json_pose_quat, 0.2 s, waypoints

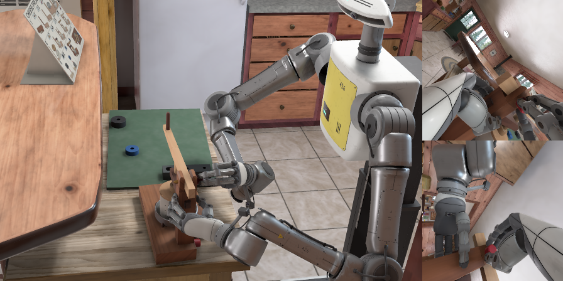R 559 188 244, 99 9 3, -9 70 71, 14, tips 16 34 133, 26 63 135, 6 66 135, -11 46 60. L 596 193 187, 8 -100 1, -100 -8 -1, 42, tips 15 -28 133, 27 -86 136, 8 -86 136, -11 -86 131. Base. Camera 812 1472 1163, -18 -84 -52, -98 18 5
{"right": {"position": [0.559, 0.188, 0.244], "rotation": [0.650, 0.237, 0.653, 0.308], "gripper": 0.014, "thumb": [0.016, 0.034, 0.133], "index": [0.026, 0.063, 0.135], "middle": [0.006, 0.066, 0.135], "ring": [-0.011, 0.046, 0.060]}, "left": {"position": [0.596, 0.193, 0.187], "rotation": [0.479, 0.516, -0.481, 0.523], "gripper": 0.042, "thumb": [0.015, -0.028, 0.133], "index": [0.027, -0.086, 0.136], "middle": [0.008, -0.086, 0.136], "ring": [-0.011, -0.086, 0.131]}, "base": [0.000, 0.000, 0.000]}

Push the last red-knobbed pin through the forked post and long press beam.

{"right": {"position": [0.567, 0.188, 0.244], "rotation": [0.650, 0.238, 0.654, 0.306], "gripper": 0.000, "thumb": [0.011, 0.064, 0.121], "index": [0.023, 0.051, 0.131], "middle": [0.006, 0.050, 0.127], "ring": [-0.011, 0.045, 0.061]}, "left": {"position": [0.589, 0.192, 0.178], "rotation": [0.484, 0.518, -0.482, 0.514], "gripper": 0.027, "thumb": [0.017, -0.056, 0.124], "index": [0.023, -0.059, 0.130], "middle": [0.006, -0.069, 0.132], "ring": [-0.012, -0.081, 0.130]}}
